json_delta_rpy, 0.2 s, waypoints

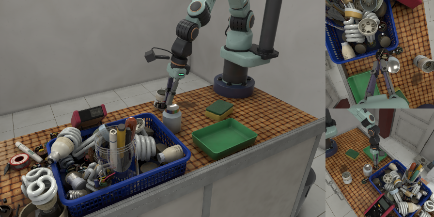R 415 171 144, 24 -8 -97, -1 -100 8, 3. Camera 751 774 508, -40 -77 -50, -88 47 -2

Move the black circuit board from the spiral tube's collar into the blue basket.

{"arm": {"position": {"x": 39.5, "y": 53.8, "z": -7.0}, "rotation": {"roll": 0.0, "pitch": 0.0, "yaw": -1.1}, "grip": 0.00}}
